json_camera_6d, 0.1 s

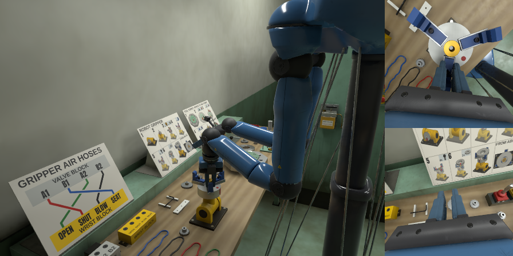R 22 89 1371, -70 46 55, 49 -27 83, 17. L 76 234 1101, 2 89 45, 100 -3 3, 17. Base. Camera 1542, -3 -96 -29
{"right": {"position": [0.022, 0.089, 1.371], "rotation": [-0.527, -0.849, 0.036, 0.487, -0.267, 0.832], "gripper": 0.017}, "left": {"position": [0.076, 0.234, 1.101], "rotation": [-0.037, -0.451, 0.892, 0.999, -0.032, 0.025], "gripper": 0.017}, "base": [0.000, 0.000, 0.000]}

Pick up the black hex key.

{"right": {"position": [0.021, 0.089, 1.371], "rotation": [-0.527, -0.849, 0.036, 0.487, -0.267, 0.832], "gripper": 0.017}, "left": {"position": [0.076, 0.228, 1.099], "rotation": [-0.037, -0.451, 0.892, 0.999, -0.033, 0.025], "gripper": 0.017}, "base": [0.000, 0.000, 0.000]}
